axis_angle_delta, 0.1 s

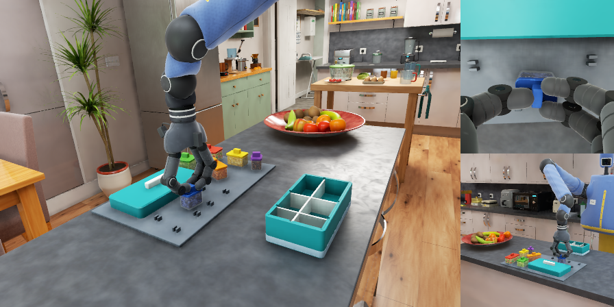R 781 199 52, 0 0 -100, 13 -99 0, 6, tips 0 -15 157, 15 13 159, -15 13 159. Base. Camera 212 581 387, 69 -64 -34, -69 -72 -6

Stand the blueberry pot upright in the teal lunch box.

position: 0.0 0.0 1.1; gripper: 0.0; thumb: 0.0 1.3 -0.7; index: 0.0 -1.1 -0.5; middle: 0.0 -1.2 -0.6
base: 0.0 0.0 0.0
